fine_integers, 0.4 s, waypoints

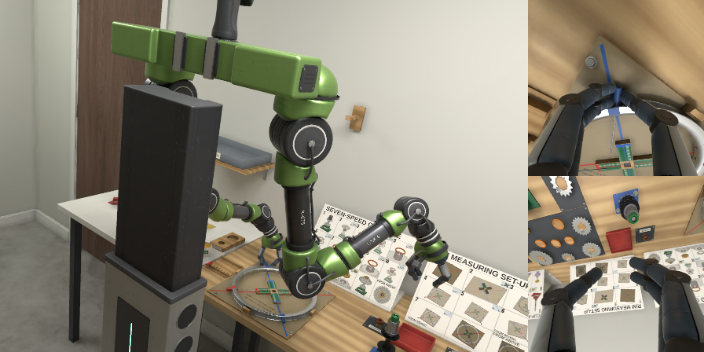R 455 -516 324, 37 -4 -93, 10 99 0, 38, tips 0 -28 145, 12 27 147, -12 27 147. L 601 106 18, 4 2 -100, 50 -86 0, 6, tips 0 14 145, 12 -9 146, -12 -9 146. Base. Camera -752 -694 914, 79 52 -31, 59 -80 16
45519,-51620,32432,1424,27556,-261,3802,0,-2816,14536,1151,2670,14658,-1152,2722,14673,60064,10610,1785,-30234,-8183,-658,593,0,1400,14536,1151,-866,14636,-1151,-939,14633,0,0,0

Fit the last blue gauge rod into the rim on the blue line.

45559,-51585,32440,1462,27564,-243,3930,0,-2841,14541,1151,2807,14695,-1152,2713,14679,59778,10973,1806,-29726,-9779,-640,0,0,575,14237,1151,-271,14437,-1152,-229,14424,-6,-48,-6
